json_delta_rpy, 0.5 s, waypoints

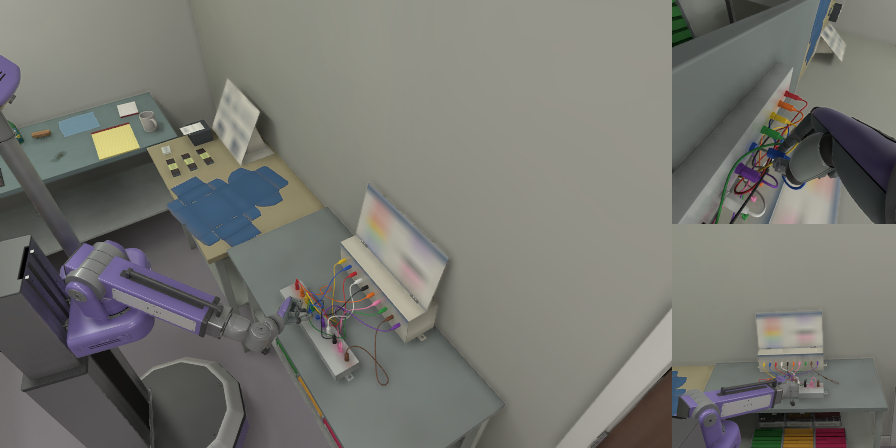R 627 -159 96, 91 -5 -41, 3 100 -6, 0, tips 14 39 123, 16 61 122, 7 32 70, -8 28 64, -17 31 56. Base. Camera 467 -1046 1392, 21 68 -70, 95 -32 -3

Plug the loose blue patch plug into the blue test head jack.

{"arm": {"position": {"x": 19.0, "y": 4.3, "z": -1.7}, "rotation": {"roll": 4.4, "pitch": 1.0, "yaw": 0.0}, "thumb": {"thumb_x": 3.2, "thumb_y": 15.4, "thumb_z": -5.8}, "index": {"index_x": 1.6, "index_y": -12.4, "index_z": -3.1}, "middle": {"middle_x": 0.0, "middle_y": -0.1, "middle_z": -0.3}, "ring": {"ring_x": -0.3, "ring_y": 0.1, "ring_z": -1.1}, "little": {"little_x": 0.2, "little_y": 0.2, "little_z": 0.3}}, "base": {"forward": 0.1, "left": 0.5, "turn_left": 0.0}}
